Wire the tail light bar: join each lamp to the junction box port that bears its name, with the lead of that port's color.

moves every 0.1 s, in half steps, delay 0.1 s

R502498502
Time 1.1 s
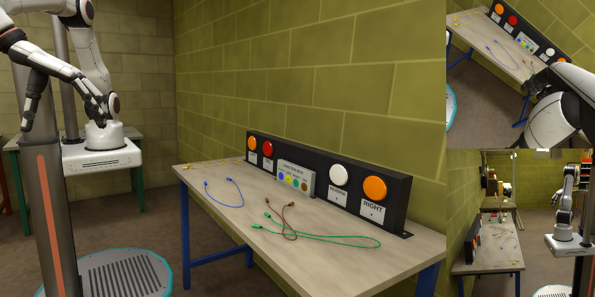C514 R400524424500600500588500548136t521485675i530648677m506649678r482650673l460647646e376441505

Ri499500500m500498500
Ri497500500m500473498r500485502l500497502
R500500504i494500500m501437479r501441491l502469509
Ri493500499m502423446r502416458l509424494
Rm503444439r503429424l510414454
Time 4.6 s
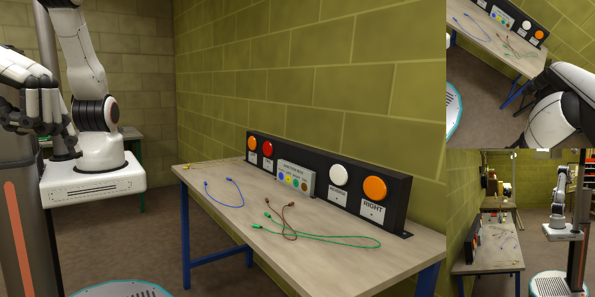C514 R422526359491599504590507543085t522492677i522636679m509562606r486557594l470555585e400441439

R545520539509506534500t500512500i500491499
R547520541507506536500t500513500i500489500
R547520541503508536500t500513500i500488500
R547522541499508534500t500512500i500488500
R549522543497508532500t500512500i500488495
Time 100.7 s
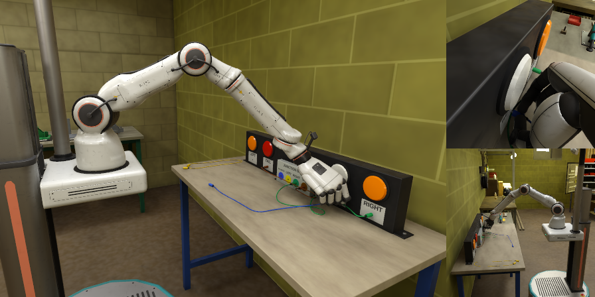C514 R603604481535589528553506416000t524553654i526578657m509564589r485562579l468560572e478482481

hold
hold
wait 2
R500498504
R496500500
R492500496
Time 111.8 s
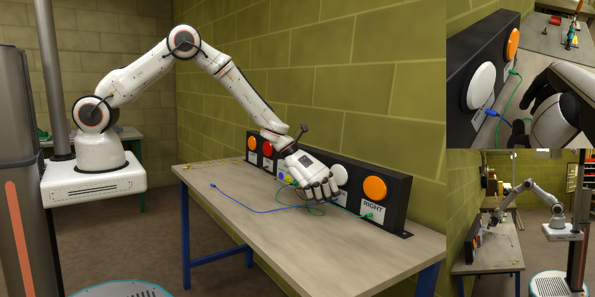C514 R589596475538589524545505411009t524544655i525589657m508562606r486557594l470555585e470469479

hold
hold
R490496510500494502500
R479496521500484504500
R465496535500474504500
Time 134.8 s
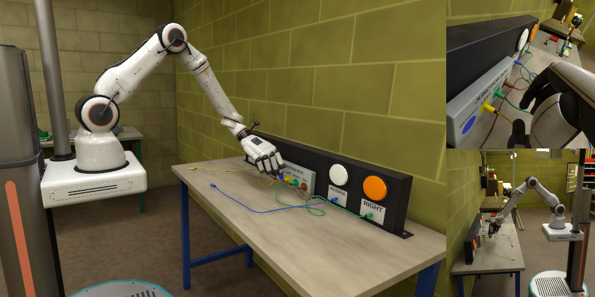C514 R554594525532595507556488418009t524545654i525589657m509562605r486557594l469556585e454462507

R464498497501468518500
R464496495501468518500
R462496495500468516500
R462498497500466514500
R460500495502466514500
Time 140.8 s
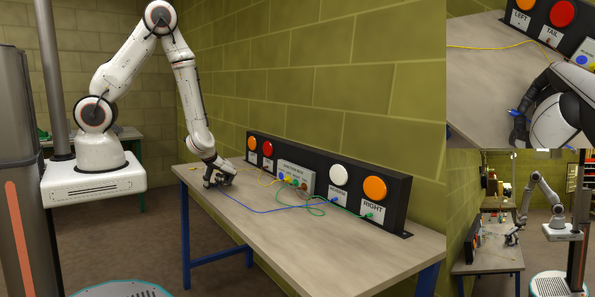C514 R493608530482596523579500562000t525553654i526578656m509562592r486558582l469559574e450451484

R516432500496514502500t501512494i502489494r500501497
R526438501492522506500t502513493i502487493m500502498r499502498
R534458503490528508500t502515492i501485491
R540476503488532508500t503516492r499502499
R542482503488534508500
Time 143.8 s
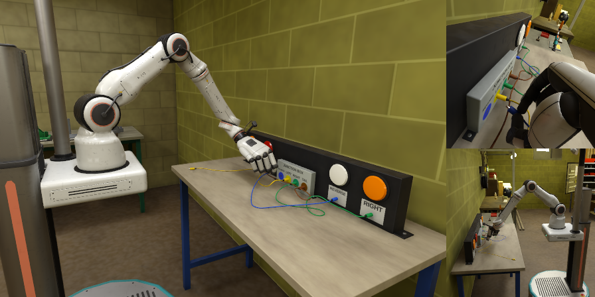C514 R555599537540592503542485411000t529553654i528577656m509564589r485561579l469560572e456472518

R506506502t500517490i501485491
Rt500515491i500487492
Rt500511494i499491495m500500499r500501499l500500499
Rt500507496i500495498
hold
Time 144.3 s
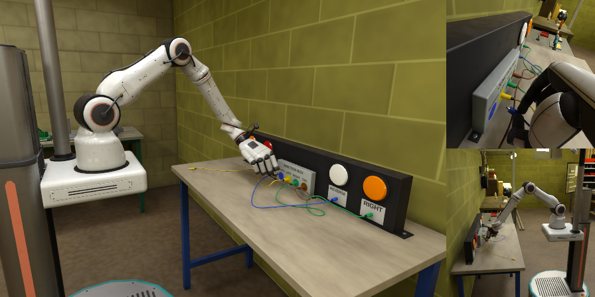C514 R556600538541591503542485411000t528552654i526578656m509564588r486561579l468560571e456473518

R504498502498498502500m500500501l501500500
R512496504498494504500
R518496505496492506500
R516498506496492508500
R510504506496492508500
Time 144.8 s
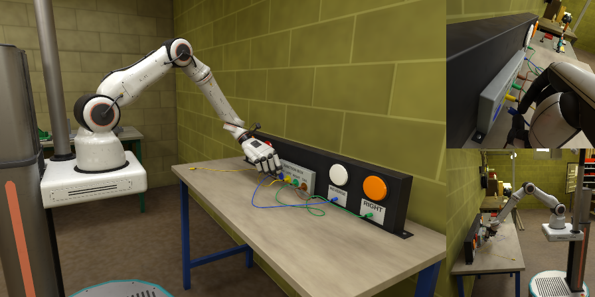C514 R559600539536593503547484413000t528552654i526578657m509564589r486561578l469560571e458474518

R506510502496492508500
R504516500496492506500
R502522498
R500520498
R500508498
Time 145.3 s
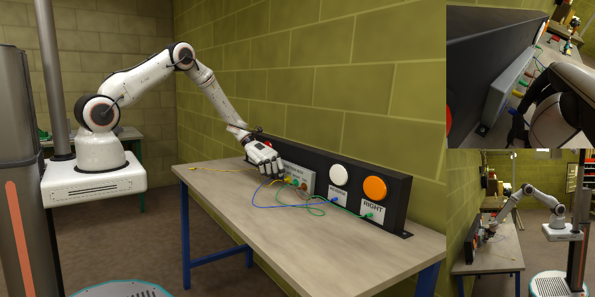C514 R560605539532595502552484416000t528552654i526578657m509564589r486561578l469560571e460477519

Rt498508496i502492496r500500501l501500501
hold
R498498498
hold
hold
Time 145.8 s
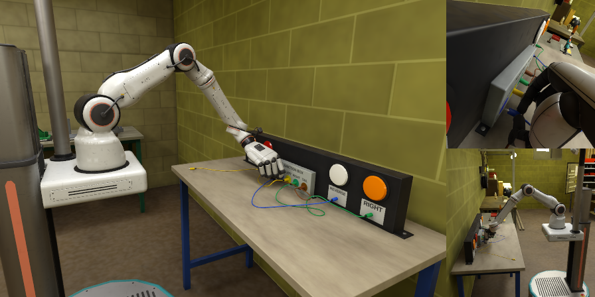C514 R560605539532595502552484416000t526552654i527578657m509564589r486561580l469560572e460477519

hold
R500498498500504500500
R500498498502510498500
R500498500502512498500
R500498500500512498500
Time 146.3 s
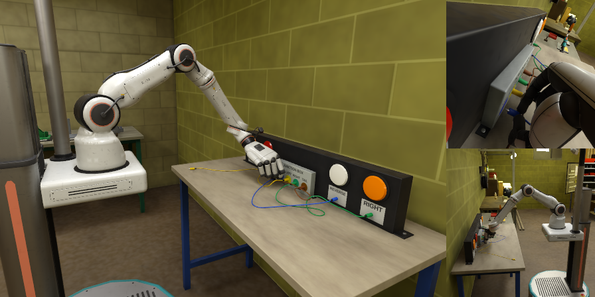C514 R560605539533594501547485413000t526552654i527578657m509564589r486561580l469560572e460479520

R500498500500512498500
R500498500502510498500
hold
hold
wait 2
R504500498
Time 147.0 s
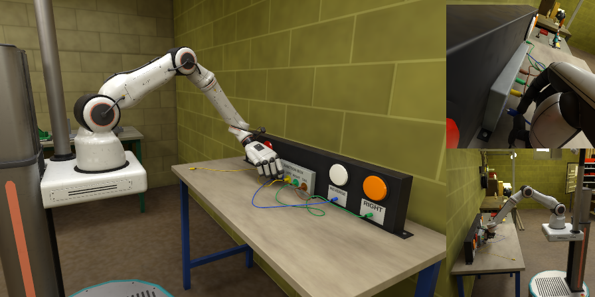C514 R560605540534594499541485410000t526552654i527578657m509564589r486561580l469560572e461481521

R506500500
R504500500
R502496500500500498500
R502494500502500496500
R500494500502498496500
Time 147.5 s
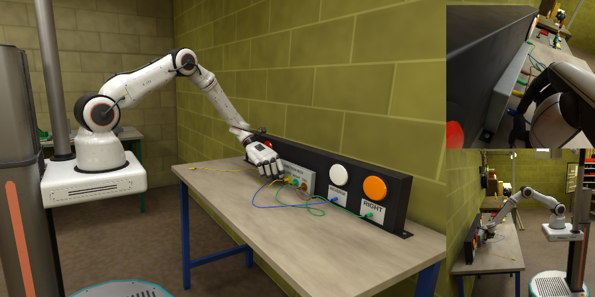C514 R561605540535594500541484410000t525552654i527578657m509564589r486561580l469560572e461481521

R500494500502498496500
R500496500502498496500
R500496500t501510496i501490495
R500494500502500496500t501511495i501489494
R500494500502500496500t501513494i502487493
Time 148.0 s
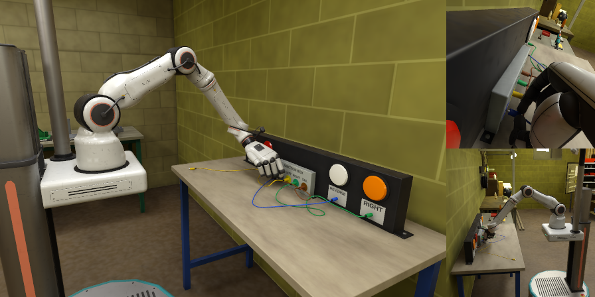C514 R562604540538593501542484410000t524552655i526578657m509564589r486561580l469560572e460480521

R500494500502498496500t502515493i503485492
Rt503517491i504483490
R500494502502500498500t503519491i504482489
R504494504502500498500t503519490
R506494504
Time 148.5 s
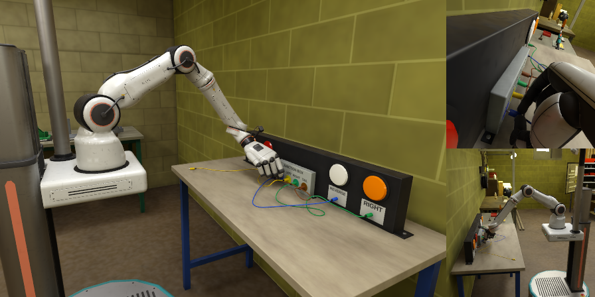C514 R562603541540592503542484411000t523553655i526578657m509564589r486561580l469560572e460479520

R510494506i504481488
R510494508
R512494510
R512494510
hold
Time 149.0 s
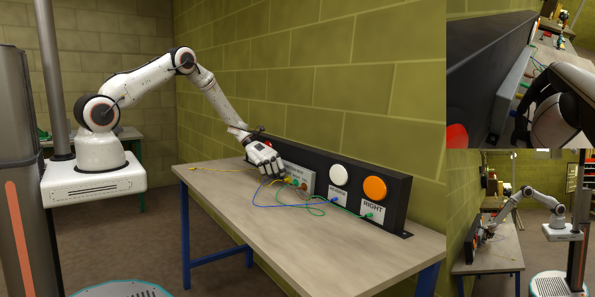C514 R564603542540592503542484410000t522553654i526578657m509564589r486561580l469560572e461481521

hold
R502498502
R500498498
R498498498t504514493i503487491m500499504r500499502l501499502
Rt502504497i500497496m500497510r500495505l501498505
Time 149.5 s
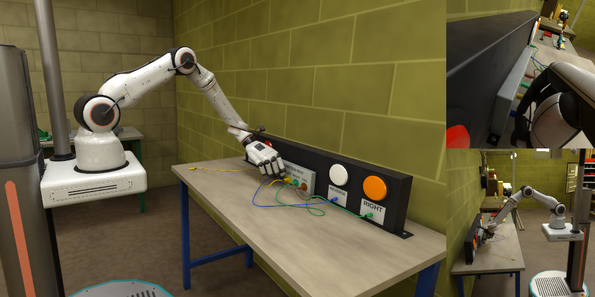C514 R564603542540592503542485411000t523553654i527578658m509564590r486561580l469559573e461480521

Rt502497500i499505499m499499509r500497512l502495508
Rt501496500i497506499m499498511r500498510l501497509
Rt501496501i498506500m500500508r500500507
Ri499503501m500499505r500500503l500501504
Ri500500501m500501502r500500502l500500502
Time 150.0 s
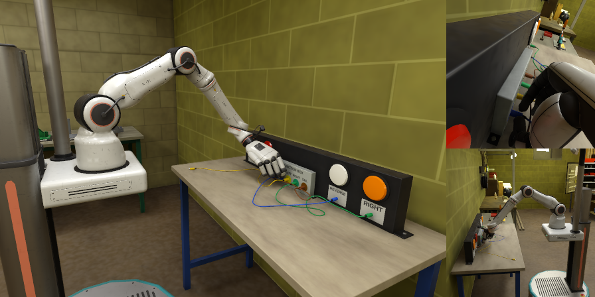C514 R564603542540592503542485411002t524549655i525585657m509561604r486557592l470555583e461480521

R498498496t500497500i500501500
R488488492t500495500i500504499
R478476487m500500501
R463464479
R455460475
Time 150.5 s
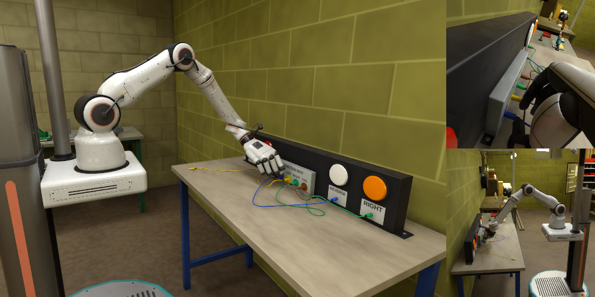C514 R559599539540591503542485411009t524544655i525589656m509562605r486557594l470555585e457474519

R459466477500500500500
R469476483
R486490490
hold
hold
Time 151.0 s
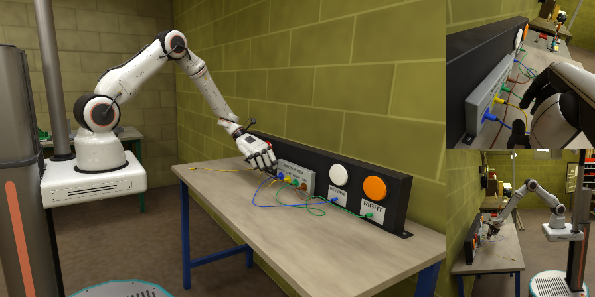C514 R552594536540591503542485411010t524544655i525589656m509562606r486557594l470555585e453467516

hold
R494496500500494502500
R486496506498486504500
R478496513498476508500
R472498517498470510500
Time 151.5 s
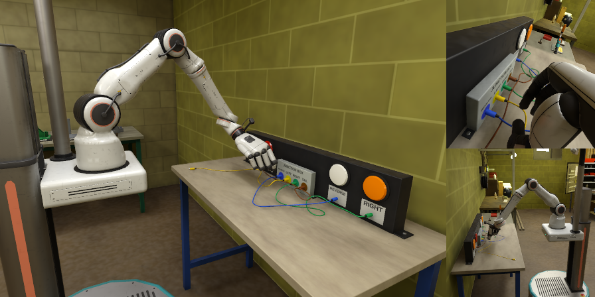C514 R550594538537593506552485416010t524544655i525589656m509562606r486557594l470555585e451465515

R471496519498468512500
R469498521498466512500
R467498521498464512500
R465498521498466512500
R465496521498466512500
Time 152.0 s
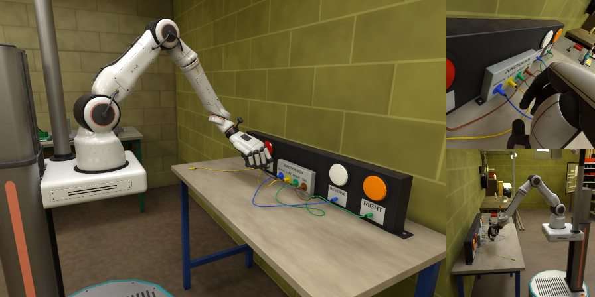C514 R540594545523596513577490437010t524544655i525589656m509562606r486557594l470555585e446457510

R465498521500464512500
R465498521500464510500
R465498521500466510500
R465498523500464510500
R465498523500464510500
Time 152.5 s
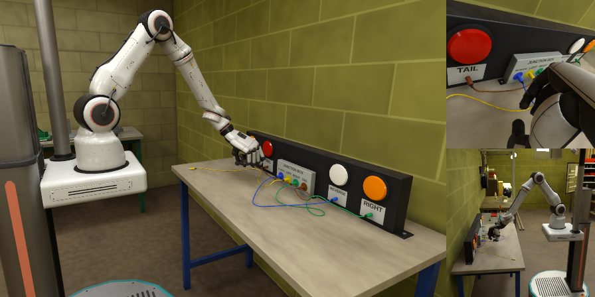C514 R531594551510598517593497463010t524544655i525589656m509562606r486557594l470555585e442453507

R463498523502464510500
R463496523502464508500
R463498523502464508500
R465498523502464508500
R463498523502464508500
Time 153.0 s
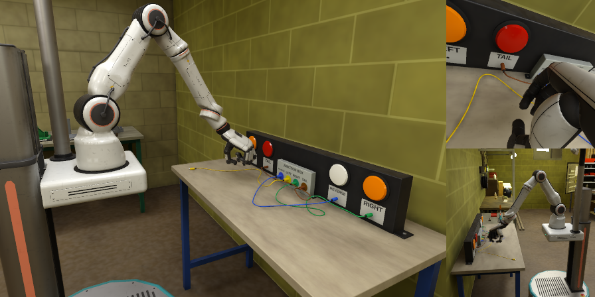C514 R519594559495598518600505500010t524544655i525589656m509562606r486557594l470555585e439449502

R463498525502464506500
R463498525502464506500
R465498523502464506500
R467496523504464506500
R465498523504464506500
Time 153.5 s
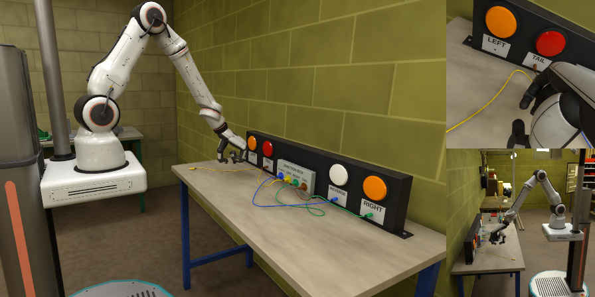C514 R509594566484598515593510534010t524544655i525589656m509562606r486557594l470555585e438448501

R465498525504464506500
R465498525504464504500
R465498525504464504500
R465496525504464504500
R465496525506464504500
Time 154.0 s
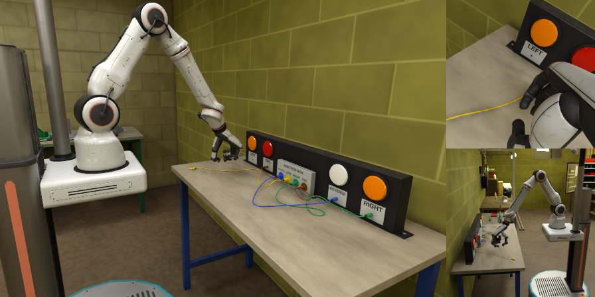C514 R498594573476597510576512564010t524544655i525589656m509562606r486557594l470555585e439449502

R467498525506464504500
R467498523506464504500
R467498525506464504500
R467498523506464502500
R467498523506464502500
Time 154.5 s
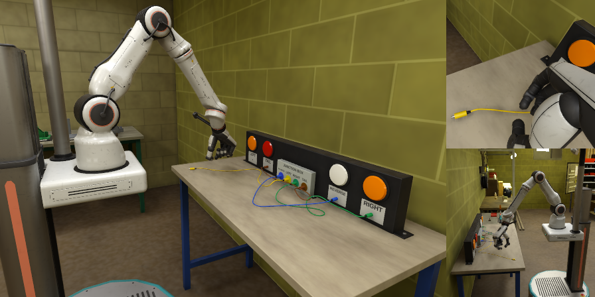C514 R489594579472596505549510587010t524544655i525589656m509562606r486557594l470555585e442452504

R467498523506464502500
R469498523506464502500
R469498521506464502500
R467498521506464502500
R467500521506466502500
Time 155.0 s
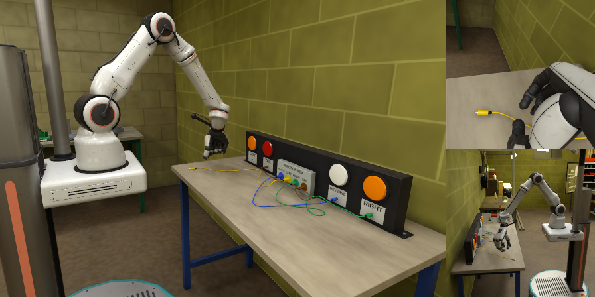C514 R480594585471596499516506598010t524544655i525589656m509562606r486557594l470555585e444455508

R467502521508464500500
R471506519508466500500
R474510515506470502500
R480510511504478502500
R486508506504486502500
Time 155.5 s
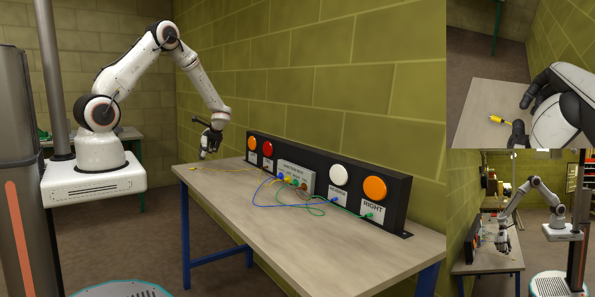C514 R473596590472596495486501599010t524544655i525589656m509562606r486557594l470555585e447461514

hold
R498500498
R500498498500500500500
hold
hold
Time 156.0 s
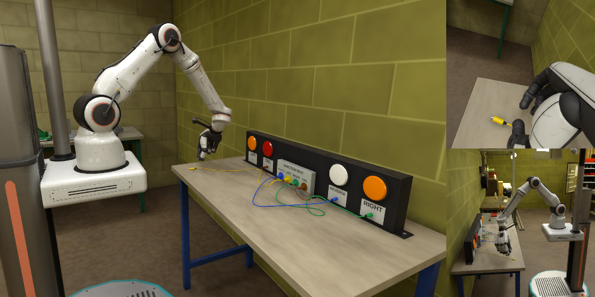C514 R472597591471596495483500599010t524544655i525589656m509562606r486557594l470555585e448462515

R490508494
R480520493502500500500
R472536491
R472544491
R478540491
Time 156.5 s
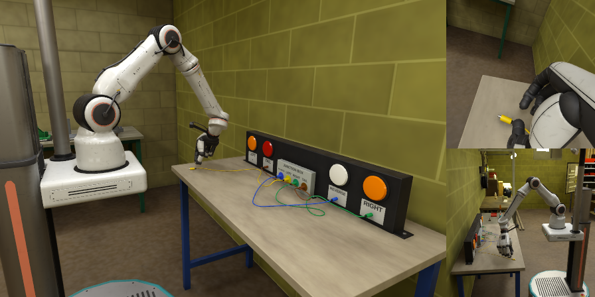C514 R467604590471596495483500599010t524544655i525589656m509562606r486557594l470555585e448464517

R488532492
R494524496
R498518496
hold
R500500498
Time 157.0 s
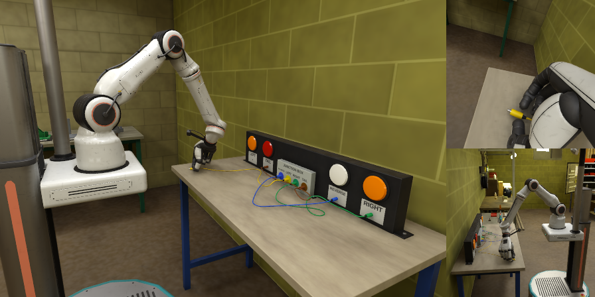C514 R465610589471596496483500599009t525544654i525589656m509562606r486557594l470555585e450467519

Rt500505500i500498500
Rt500507500i500495500
hold
Ri500495500
Ri501495500
Rt500501500
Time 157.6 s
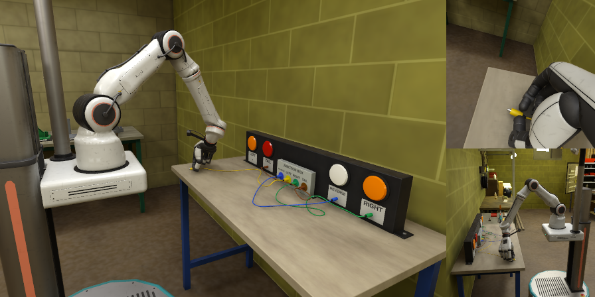C514 R465610589471596496483500599000t525551654i525584656m509561605r486557594l470555585e450467519

Rt500502500i501495500
Rt500498500i499500500
Rt500505498i500494497m500500498r500500498l500501498
Rt501512494i502489493m500499495r500500496l501501496
Rt502517492i503484491r500500496
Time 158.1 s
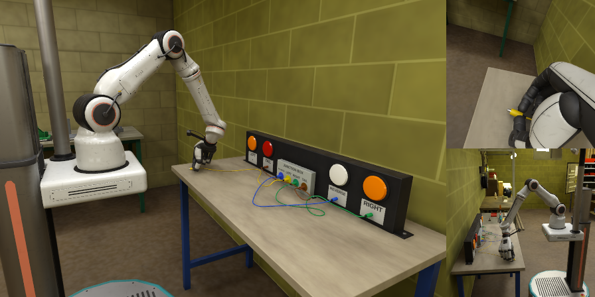C514 R465610589471596496483500599000t525551654i526581656m509561605r486557593l470555584e450467519

Ri503486492m500500495r500500496l501501496
Rt502517492i503485492m500500495r500500496l501501497
Rt502515493i503486493r500500496l501501497
Rt501510495i501490495m500500496r500501496l500501497
R498496498t501506497i501494497m500500496r500501496l500501497
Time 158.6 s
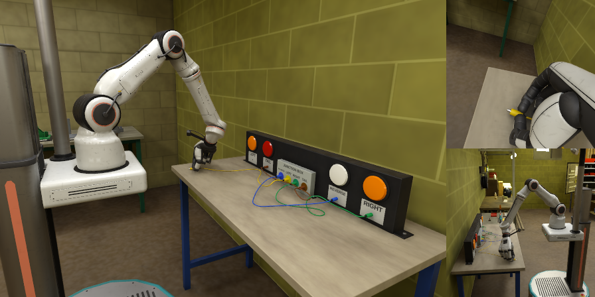C514 R465610589471596496483499599000t525554654i527579656m509561597r486557586l470557578e450467519

R500480498m500500496r500501496l500501497
R502460498500502500500t501507497m500500496r499501496l500501497
R508444500498512498500i501493497m500501497l500501497
R512440500496522498500t501509496i501492496m500502498r499502498
R518454501496530498500t502511495i502490495m500502498
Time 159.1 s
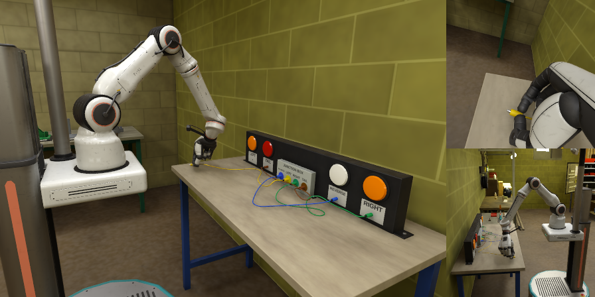C514 R466601589472596497490500599000t525553654i526579656m509562591r486559581l469559573e445459514

R520476501496534498500t502513494i502489494m500502499r500502499
R522488501494536500500t502514493i502487493r500502499
R524490501494536498500t502516492i503485492
R524492501496536496500t502516491i503484491
R524492501496536496500t502518491i503483491
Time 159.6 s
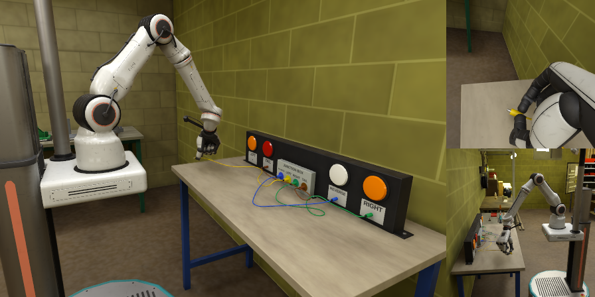C514 R473596590472596501523505597000t525554654i527579656m509564589r486561579l469559572e440454511

R524494501496536498500
R524492501496536498500
R524494501496536496500
R524494501496536496500
R524494501496536496500t506517490
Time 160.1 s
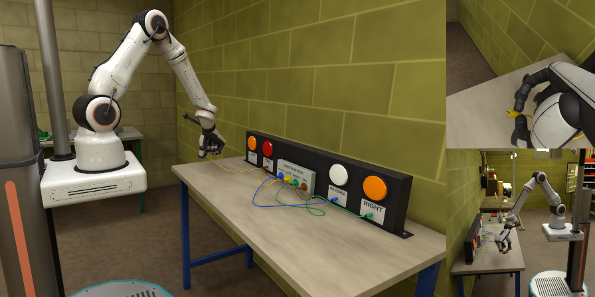C514 R479595591474596507552508585000t522554654i534577656m509564589r486561579l469559572e437452510

R524494501496536496500t507518490
R524494501498536496500
R524494501498536496500
R524496501498536496500
R526496501498536496500t508518490i495484490
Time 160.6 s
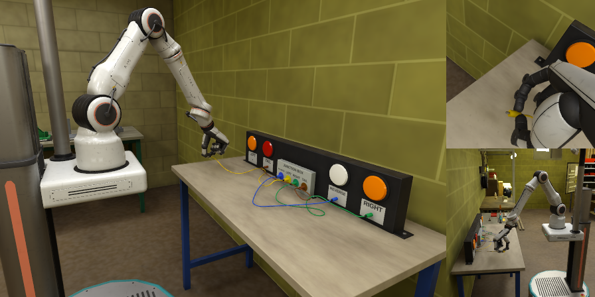C514 R487594592480597513580509560000t522554654i534577656m509564589r486561579l469559572e433451511

R526496501498536496500
R526494503500536496500
R524496503500538496500
R524496503500538496500t506519489i500484490
R524498503500536496500
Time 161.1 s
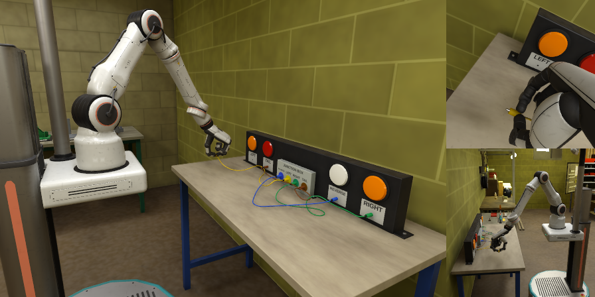C514 R494594594487598518596507528000t525554655i529578657m509564589r486561579l469559572e431452514

R526498505500536494500
R526498503500536494500i494483489
R524498503502536496500
R524500501502536496500
R522500501502536496500t506519489i500484491
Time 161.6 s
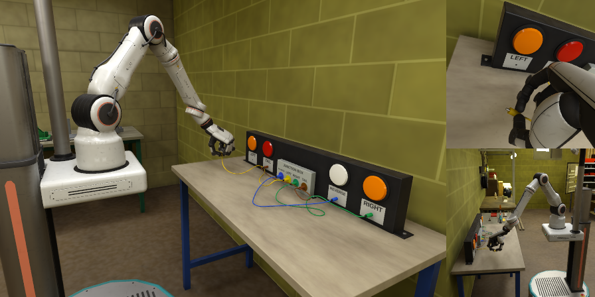C514 R502594595498598522600504494000t526553655i528578657m509564589r486561579l469559572e431456520

R522500503504538494500i502486492
R522500503504536494500
R522502503504536496500
R522502503504536496500
R522502503504536496500
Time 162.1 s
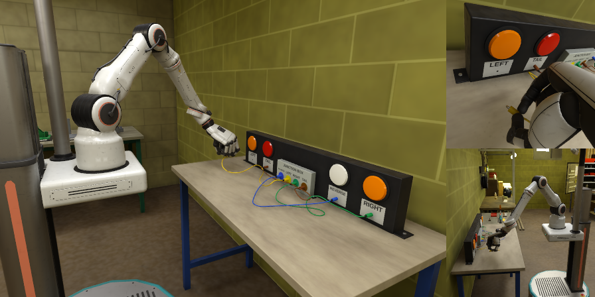C514 R509595596509597524591501460000t529553655i526578657m509564589r486561579l469559572e433462527

R520502503504534496500
R520502503504536496500
R520504503506536496500
R520504503506536496500
R522504503506536496500t501519489
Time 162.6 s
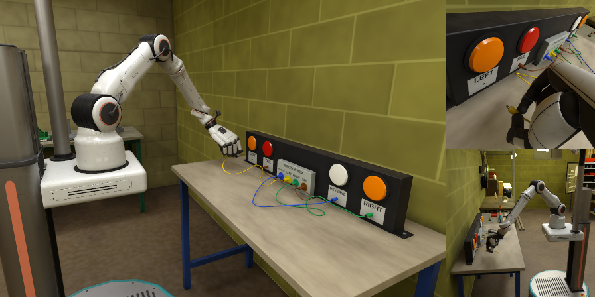C514 R516596598521595523573501431000t529553655i526578657m509564589r486561579l469559572e435471534

R522506505508536496500
R524510505508534496500
R530520511508532496500
R538530515506526498500
R536532513504516498500
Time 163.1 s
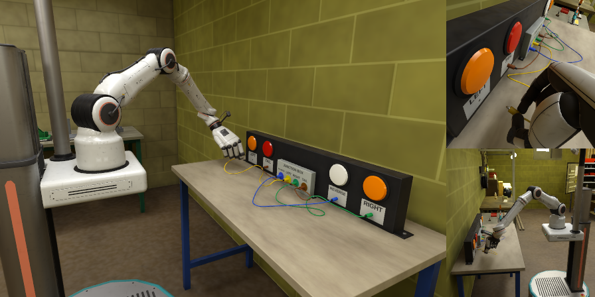C514 R523599600531593521549504413000t529554655i526578657m509564589r486561579l469559572e439481540

R528526509
R512512504502500500500
hold
Rt501517490i503487493m500500499
Rt500513493i502491495r500501499l500501499
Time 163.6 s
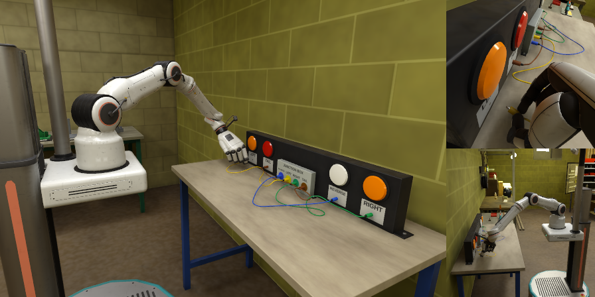C514 R529605602532592520542505410000t529554655i526578657m509564589r486561579l469559572e443491543

Rt499509495i500495497m500501498
R500498498i499494497m500500499
Rl500499500
Rm500500501r499500500
hold
